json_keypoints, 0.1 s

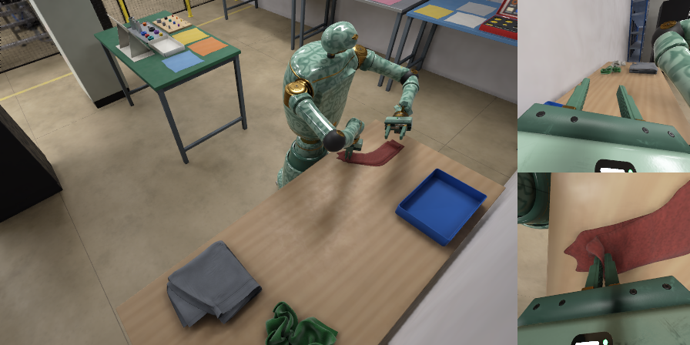R 319 -68 816, 1 -1 -100, 87 49 1, 6. L 510 -67 1079, 31 -95 0, -91 -30 -29, 50. Base. Camera 845 -1130 1975, -52 42 -75, 68 73 -6
{"right": {"points": [317.7, -67.1, 936.1, 307.5, -74.2, 816.1, 330.1, -61.4, 816.2]}, "left": {"points": [472.2, 46.5, 1079.2, 477.7, -77.9, 1068.8, 541.5, -57.1, 1089.3]}, "base": [0.0, 0.0, 0.000]}

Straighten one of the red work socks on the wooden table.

{"right": {"points": [316.3, -67.5, 937.7, 304.0, -76.2, 817.7, 330.3, -61.3, 817.7]}, "left": {"points": [472.2, 46.3, 1079.0, 477.6, -78.2, 1068.7, 541.4, -57.3, 1089.1]}, "base": [0.0, 0.2, 0.000]}
